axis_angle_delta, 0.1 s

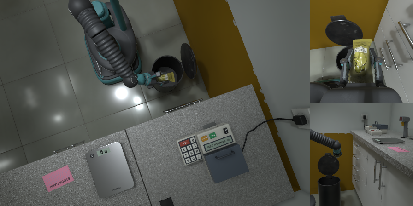R 463 285 656, 11 80 -59, 99 -12 2, 42. Camera 634 150 1733, -5 3 -100, 34 94 1

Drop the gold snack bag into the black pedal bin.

position: -1.9 1.5 -4.9; rotation: -0.19 0.07 0.98 5.1; gripper: 4.2
